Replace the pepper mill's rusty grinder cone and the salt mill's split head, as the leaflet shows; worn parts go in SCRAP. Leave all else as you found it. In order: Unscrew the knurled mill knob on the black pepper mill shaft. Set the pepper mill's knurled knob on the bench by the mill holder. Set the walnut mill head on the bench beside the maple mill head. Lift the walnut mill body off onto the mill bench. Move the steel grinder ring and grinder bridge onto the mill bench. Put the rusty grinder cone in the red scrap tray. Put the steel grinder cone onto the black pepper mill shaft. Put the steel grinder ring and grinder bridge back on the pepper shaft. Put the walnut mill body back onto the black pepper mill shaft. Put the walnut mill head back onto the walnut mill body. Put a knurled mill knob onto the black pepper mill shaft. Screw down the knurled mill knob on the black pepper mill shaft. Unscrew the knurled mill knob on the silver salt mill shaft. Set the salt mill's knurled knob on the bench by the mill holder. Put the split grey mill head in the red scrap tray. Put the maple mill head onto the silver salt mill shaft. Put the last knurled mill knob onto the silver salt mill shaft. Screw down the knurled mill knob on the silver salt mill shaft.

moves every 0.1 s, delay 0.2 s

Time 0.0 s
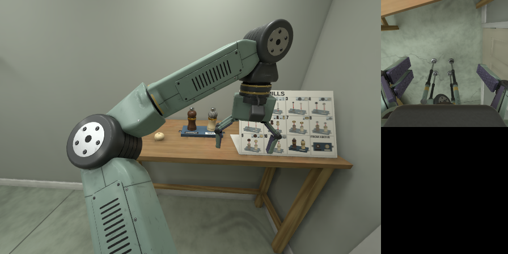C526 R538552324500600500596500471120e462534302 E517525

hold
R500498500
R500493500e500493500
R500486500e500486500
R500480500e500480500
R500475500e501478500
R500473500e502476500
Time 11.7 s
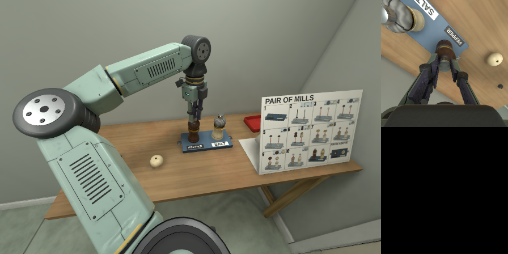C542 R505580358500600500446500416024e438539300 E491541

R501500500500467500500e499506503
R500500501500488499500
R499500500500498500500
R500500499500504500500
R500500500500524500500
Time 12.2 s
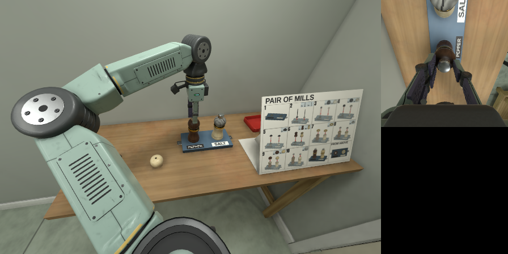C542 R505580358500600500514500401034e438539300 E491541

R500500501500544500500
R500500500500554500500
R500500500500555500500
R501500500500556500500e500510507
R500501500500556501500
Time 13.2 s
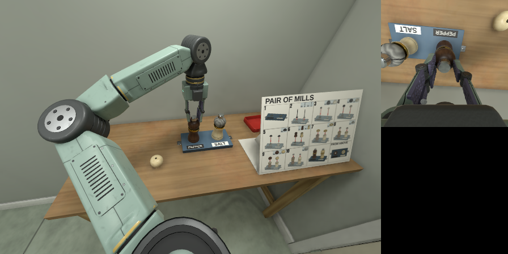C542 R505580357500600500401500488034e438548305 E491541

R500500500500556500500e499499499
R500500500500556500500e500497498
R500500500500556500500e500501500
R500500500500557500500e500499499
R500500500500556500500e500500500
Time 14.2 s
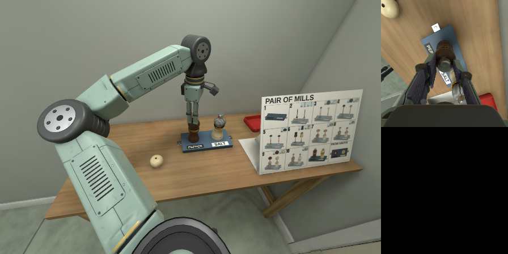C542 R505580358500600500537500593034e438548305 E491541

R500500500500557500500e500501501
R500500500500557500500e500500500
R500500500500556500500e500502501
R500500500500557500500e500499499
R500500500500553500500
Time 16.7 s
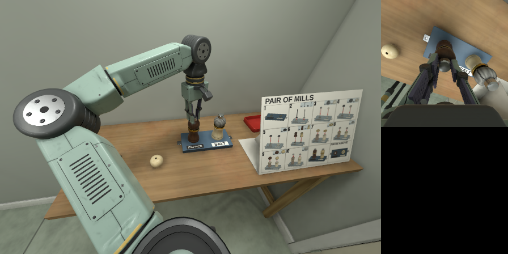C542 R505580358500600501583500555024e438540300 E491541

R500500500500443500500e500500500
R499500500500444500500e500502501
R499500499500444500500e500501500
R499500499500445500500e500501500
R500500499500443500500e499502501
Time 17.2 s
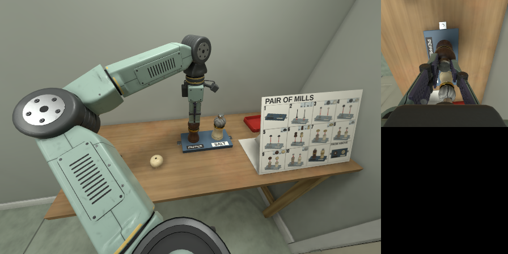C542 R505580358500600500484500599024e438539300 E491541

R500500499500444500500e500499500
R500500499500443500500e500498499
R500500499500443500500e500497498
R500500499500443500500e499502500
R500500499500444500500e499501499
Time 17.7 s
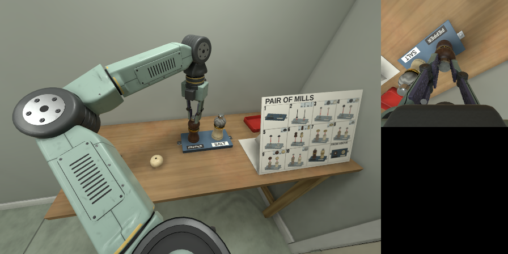C542 R505580358500600500407500536024e438539300 E491541

R500500499500443500500e500501500
R500500499500444500500e499502501
R500500499500443500500e500500500
R500500499500444500500e499502500
R500500499500443500500e500497498
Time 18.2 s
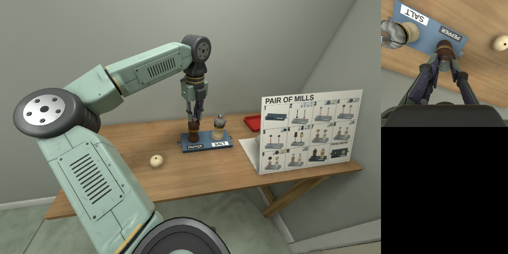C542 R505580358500600500422500437024e438539300 E491541

R500500500500444500500e500499499
R500500500500448500510e501496498
R500500500500466500500
hold
hold
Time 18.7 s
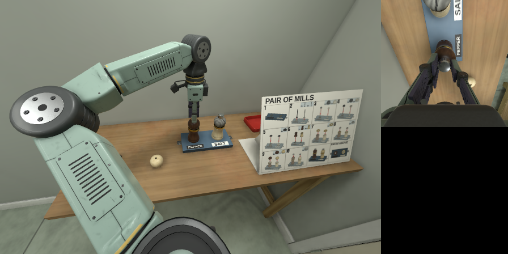C542 R505580358500600500510500400026e439538299 E491541

R500500500500504500500
R501500500500523500500
R501500500500544500500
R500500500500554500500e497522512
R500500500500557500500
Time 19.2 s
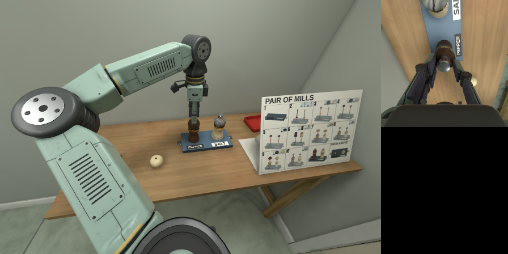C542 R505580358500600500491500400034e439539300 E491541

R500500500500557500500
R500500500500556500500e500507504
R500501500500556500500e500502501
R500500500500556500500e500498499
R500500500500557500500e500501501
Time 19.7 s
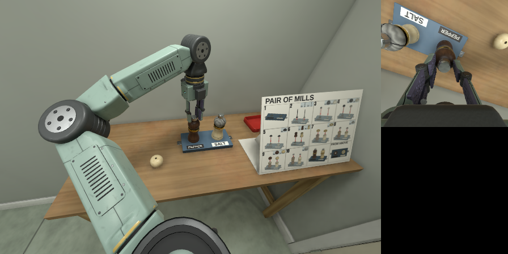C542 R505580357500600500410500457034e438548305 E491541

R500500500500555500500e500499500
R500500500500555500500e500496498
R500500500501556500500e500499499
R500500500500557500500e500500499
R500500500500557500500e500502501
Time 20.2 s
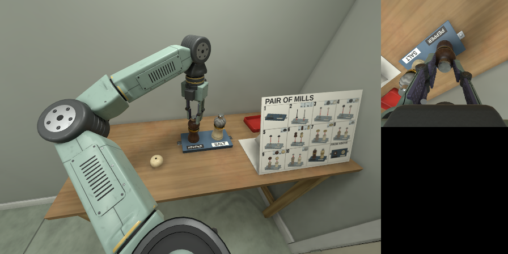C542 R505580358500600500412500547034e438548305 E491541

R500499500500556500500e500499500
R500500500500556500500e500500500
R500500500500556500500e500500500
R500500500500556500500e500502501
R500500500500555500500e500500500
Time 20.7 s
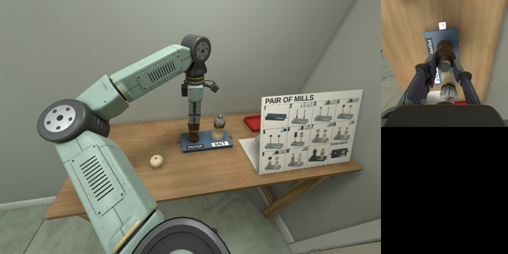C542 R505580358500600500508500600034e438547305 E491541

R500500500500557500500e500501500
R500500500500556500500e500499500
R500500500500555500500e500500500
R500500500500556500500e500496498
R500500500500556500500e500502501
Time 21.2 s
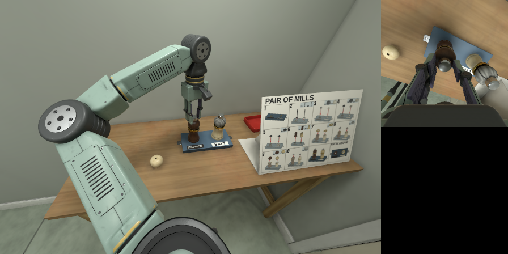C542 R505580357500600500585500553034e438548305 E491541

R500500500500557500500e500502501
R500501500500552500500e500502501
R500500500500532500500
R500500500500511500500
R500500500500502500500
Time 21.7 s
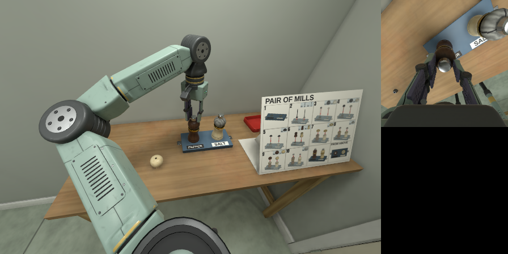C542 R505580357500600500586500450034e438548305 E491541

R500500500500500500482
hold
hold
hold
hold
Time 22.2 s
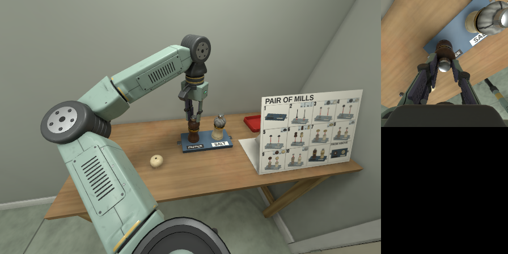C542 R505580357500600500584500446026e438549305 E491541

hold
hold
hold
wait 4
R501500500500477500500
R501500500500454500500e501481490
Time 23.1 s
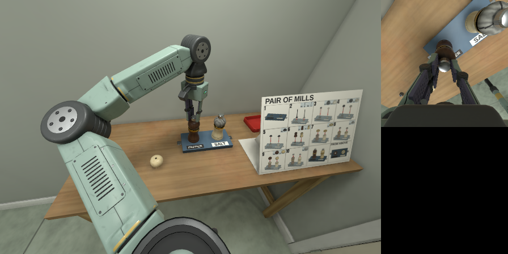C542 R505580357500600500584500446024e438549305 E491541

R500500500500444500500
R500500500500444500500
R500500500500444500500e501490494
R500500500500443500500
R500500500500443500500e500498499
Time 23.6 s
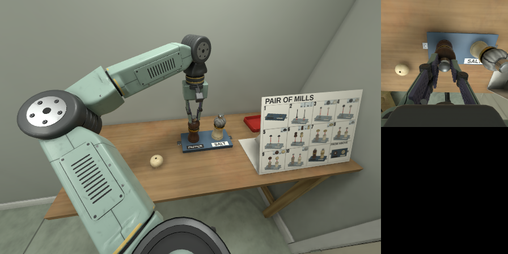C542 R505580358500600500596500528024e438541301 E491541

R500500499500444500500e500501500
R500500500500443500500e500502501
R500500499500444500500e500502501
R500500499500444500500e500500500
R500500499499444500500e499502501
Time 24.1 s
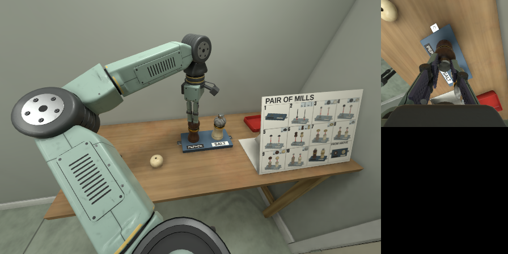C542 R505580358500600500523500597024e438539300 E491541

R500500499499443500500e499500500
R500500499500444500500e499501500
R500500499500443500500e500498498
R500500499500444500500e500499499
R500500498500444500500e499501500
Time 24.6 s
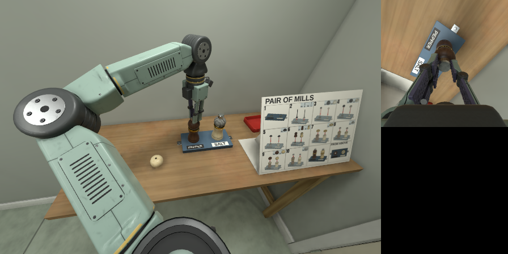C542 R505580358500600501428499569024e439539300 E491541

R500500498500443499500e499500499
R500500498500445499500e499502500
R500500498499444500500e500501500
R501500498499444499500e500501501
R501500498499443499500e499502501
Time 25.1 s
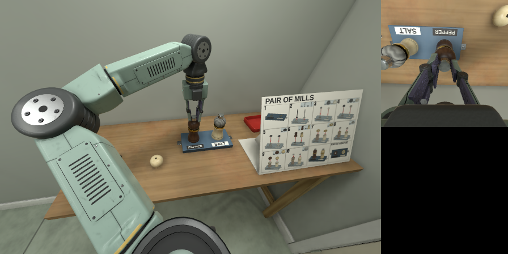C542 R505580358500600501401500483024e438539300 E491541

R501500499500444499500e500500500
R501500499500444499500e499503501
R501500499500443500500e500498498
R501500499500447500510
R501500499500467499500
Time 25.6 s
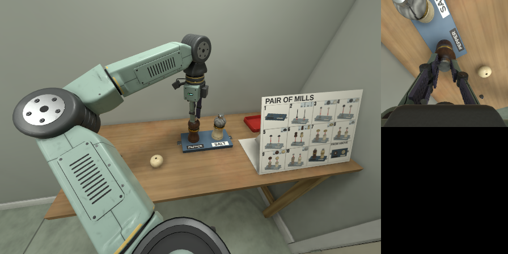C542 R505580358500600500475500403024e438539300 E491541

hold
R499500500500498500500
R500500500500504500500
R500500500500523500500
R500500500500544500500
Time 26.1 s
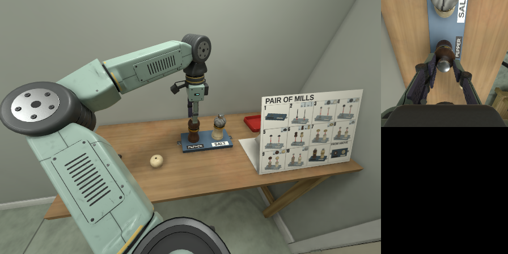C542 R505580357500600500515500401034e439536298 E491541

R500500500500554500500
R500500500500557500500e498524514
R500500500500556500500
R500501501500557500500e500513508
R500501500500557500500e500506504
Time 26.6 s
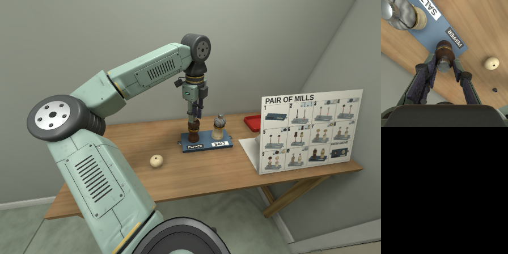C542 R505579357500600500436500423034e438544303 E491541

R501500499500556500500e500500500
R501500500501556500500e500500500
R500500500501556500500e500496498
R500500500500556500500e500500500
R499500500500555500500e501497499
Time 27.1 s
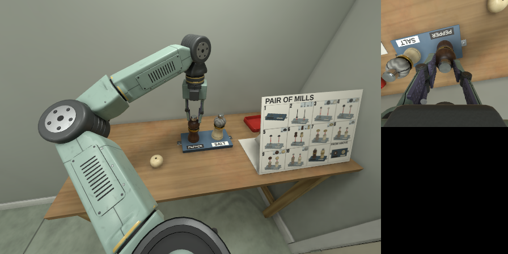C542 R505580357500600500402500518034e438548305 E491541

R500500501500556500500
R500499500500556500500e500499500
R500500500500556500500e500501501
R500500500501557500500e500498499
R500501500500557500500e500503501
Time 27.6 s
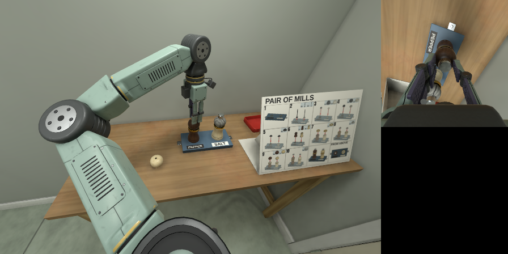C542 R505580357500600500465500594034e438548305 E491541

R500500500500556500500e500498499
R500500500500557500500e500499499
R500500500500555500500e500497498
R500500500500555500500e500501501
R500499500500556500500e500499500
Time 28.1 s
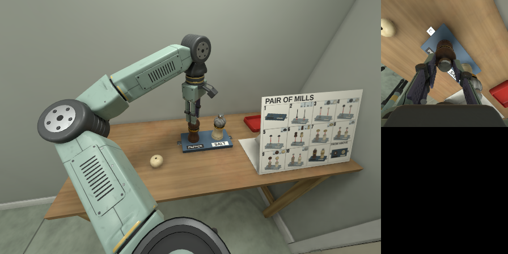C542 R505580357500600500564500576034e438547305 E491541

R500500500500556500500e500502501
R500500500500556500500e500500500
R500500500500556500500
R500500500500553500500e500512506
R500501500500533500500
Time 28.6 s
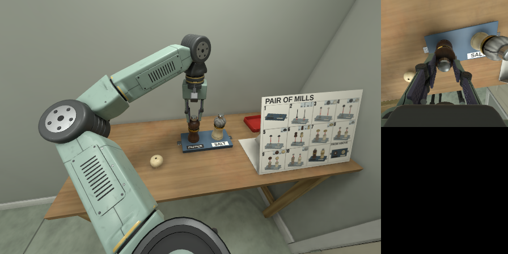C542 R505580357500600500599500484034e438548305 E491541

hold
R500500500500502500500
R500500500500500500482
hold
hold
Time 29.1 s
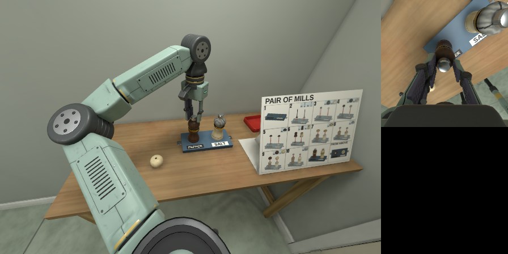C542 R505580357500600500584500446034e438551307 E491541

hold
hold
hold
hold
hold
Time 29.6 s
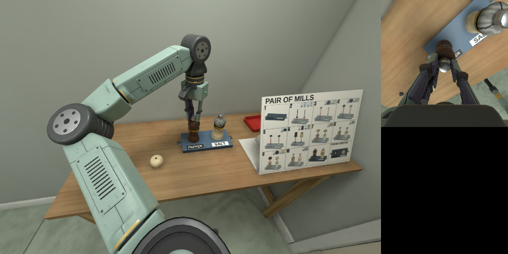C542 R505580357500600500585500447024e438551307 E491541

R501500500500477500490
R501500500500454500500
R500500500500444500500
R500500500500444500500
R500500500500445500500e502477487
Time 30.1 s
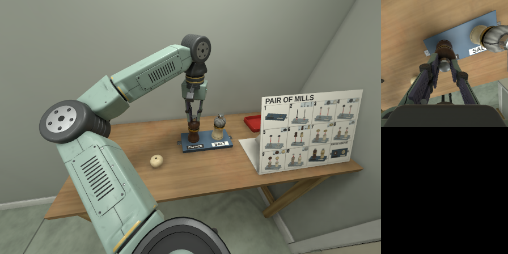C542 R505580358500600500599500488024e438548305 E491541

R500500500500444500500
R500500500500443500500e502490495
R500500500500443500500e500502501
R500500499499445500500e500501501
R500500499500445500500e500502502
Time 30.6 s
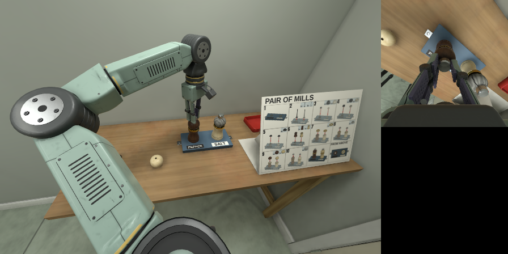C542 R505580358500600500560500580024e438539300 E491541

R500500499500443500500e500500500
R500500499499443500500e500501501
R500500499499444500500e500497498
R500500499500444500500e500499499
R500500499500444500500e499502500
